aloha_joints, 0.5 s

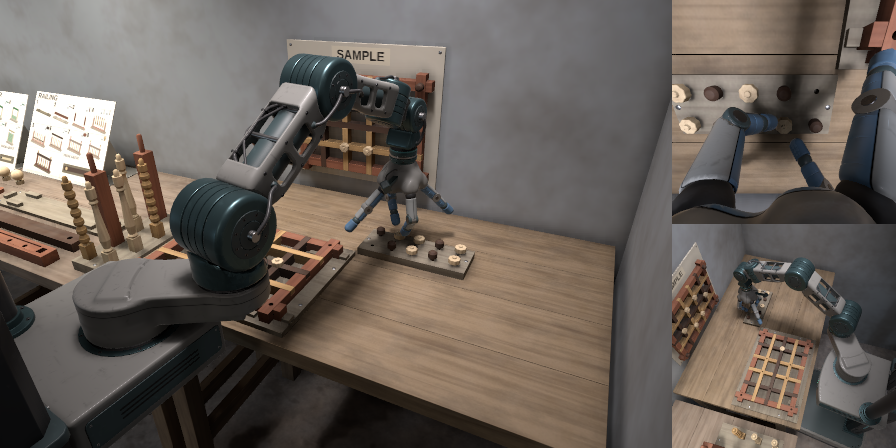R joints 53 -49 49 71 0 61 -56, 647 -165 860, 0 0 -100, 62 78 0, 31, tips 0 -25 157, 124 0 138, 0 25 157, -124 0 138. Torso joints 571. Base. Camera -240 -612 1410, 71 51 -48, 56 -82 -3
[0.919, -0.852, 0.847, 1.231, 0.000, 1.065, -0.970, 0.19, 0.000, -0.025, 0.157, 0.124, 0.000, 0.138, 0.000, 0.025, 0.157, -0.124, 0.000, 0.138, 0.571, 0.000, 0.000, 0.000]

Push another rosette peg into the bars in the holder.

[0.930, -0.864, 0.887, 1.233, 0.000, 1.025, -0.968, 0.19, 0.000, -0.025, 0.157, 0.123, 0.000, 0.138, 0.000, 0.025, 0.157, -0.124, 0.000, 0.138, 0.571, 0.000, 0.000, 0.000]
